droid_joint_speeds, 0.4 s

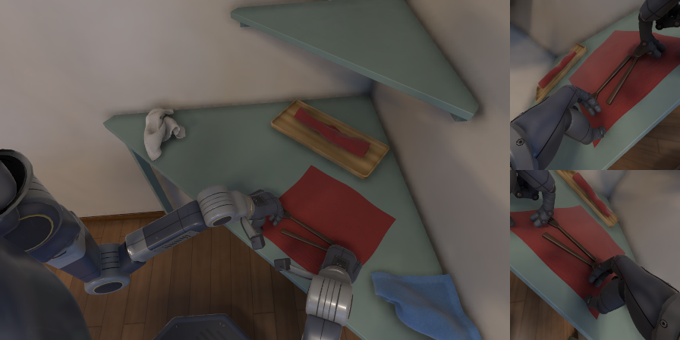R joints 82 19 -99 112 13 -69 12, 441 -152 16, 3 1 -100, 98 22 3, 23, tips 15 24 124, 24 63 126, 6 63 126, -10 40 66, -22 39 59. L joints 0 6 -29 105 -9 -74 18, 444 42 16, 3 0 -100, -98 20 -3, 28, tips 15 -22 125, 24 -64 125, 6 -65 125, -10 -40 66, -22 -39 60. Torso joints 553. Base. Camera 163 -210 776, 41 42 -81, 67 -74 -5

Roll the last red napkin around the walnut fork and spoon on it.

[0.00, 0.00, 0.00, 0.00, 0.00, 0.00, 0.00, 0.92, 0.000, 0.012, 0.001, 0.000, -0.018, 0.000, 0.000, -0.019, 0.000, 0.000, 0.000, 0.000, 0.000, 0.000, 0.000, 0.00, 0.00, 0.00, 0.00, 0.00, 0.00, 0.00, 0.89, 0.000, -0.013, -0.001, 0.000, 0.018, 0.000, 0.000, 0.015, 0.000, 0.000, 0.000, 0.000, 0.000, 0.000, 0.000, 0.000, 0.000, 0.000, 0.000]
